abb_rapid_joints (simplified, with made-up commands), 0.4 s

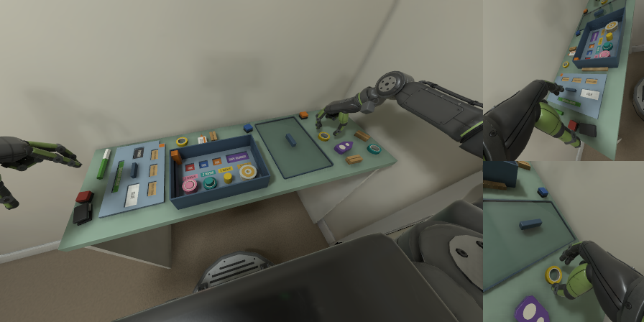R joints 80 82 -82 84 106 -58 -33, 475 -476 847, -3 -3 -100, 86 50 -4, 50, tips 15 14 125, 24 79 125, 6 79 125, -10 40 66, -22 39 60. L joints 28 72 5 116 98 -91 -12, 380 339 966, 0 0 -100, -72 70 0, 96, tips 15 12 123, 24 -105 124, 6 -106 125, -10 -40 66, -21 -39 60. Torso joints 304. Base. Head -15 52. Camera 93 -21 1266, 60 -16 -79, -27 -96 0
T_ROB_R: MoveAbsJ [80.5,81.7,-81.6,84.4,106.5,-58.4,-33.1], v10, fine, tool0;
T_ROB_R: g_MoveTo 50.0;
T_ROB_R: Set_thumb [15.2,14.2,124.5];
T_ROB_R: Set_index [23.6,79.3,125.4];
T_ROB_R: Set_middle [6.3,79.1,125.2];
T_ROB_R: Set_ring [-9.8,40.1,66.3];
T_ROB_R: Set_little [-21.5,39.5,59.9];
T_ROB_L: MoveAbsJ [28.1,72.1,4.6,116.1,98.1,-91.0,-11.5], v10, fine, tool0;
T_ROB_L: g_MoveTo 96.0;
T_ROB_L: Set_thumb [15.1,12.3,123.0];
T_ROB_L: Set_index [24.0,-105.4,124.4];
T_ROB_L: Set_middle [5.9,-106.2,125.3];
T_ROB_L: Set_ring [-9.9,-39.9,66.5];
T_ROB_L: Set_little [-21.0,-39.1,59.9];
Set_torso [303.6];
Set_base [0.0,0.0,0.0];
Set_head [-15.5,51.8];

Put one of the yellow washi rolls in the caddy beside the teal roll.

T_ROB_R: MoveAbsJ [78.1,81.5,-82.4,84.1,107.1,-55.6,-34.3], v50, fine, tool0;
T_ROB_R: g_MoveTo 50.2;
T_ROB_R: Set_thumb [15.3,14.1,124.5];
T_ROB_R: Set_index [23.7,79.7,125.4];
T_ROB_R: Set_middle [6.3,79.8,125.2];
T_ROB_R: Set_ring [-9.9,40.2,66.6];
T_ROB_R: Set_little [-21.4,39.5,60.0];
T_ROB_L: Set_thumb [15.0,12.0,123.1];
T_ROB_L: Set_index [24.0,-105.4,124.3];
T_ROB_L: Set_middle [6.0,-106.2,125.3];
T_ROB_L: Set_ring [-10.0,-40.2,66.5];
T_ROB_L: Set_little [-21.4,-39.2,60.2];
Set_base [0.0,-0.1,0.0];
